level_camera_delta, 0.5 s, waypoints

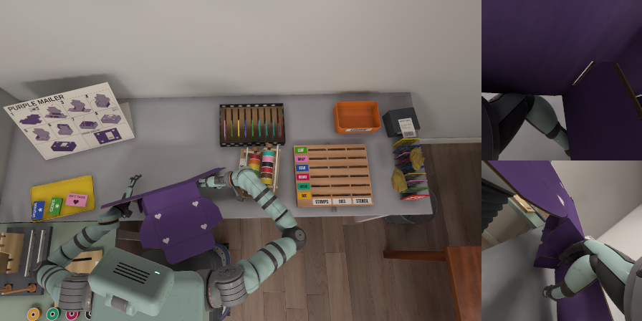R -149 1308 258, -42 91 0, -90 -42 3, 57, tips 12 4 104, 18 74 105, 3 74 105. L -426 1357 245, 71 66 25, 30 4 -95, 81, tips 12 31 89, 18 -111 90, 3 -111 91. Base. Camera 2206, -1 96 27, 100 1 0

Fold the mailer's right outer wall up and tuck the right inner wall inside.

R500500500500500500501t500500500i500500500m500500500 L500500500t500500500i500500500m500500499 B510500500
